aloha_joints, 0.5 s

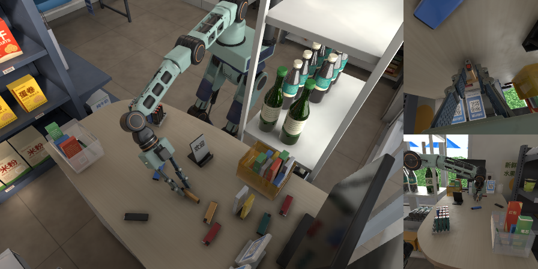R joints -18 85 1 20 43 74 85, 670 402 35, -12 66 -74, -98 -18 0, 26. Torso joints 382. Base. Camera 923 775 866, -43 -47 -77, -74 67 0
[-0.310, 1.492, 0.015, 0.342, 0.745, 1.287, 1.490, 0.19, 0.382, 0.000, 0.000, 0.000]

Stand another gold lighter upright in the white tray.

[-0.310, 1.538, 0.013, 0.270, 0.742, 1.308, 1.509, 0.19, 0.382, 0.000, 0.000, 0.000]
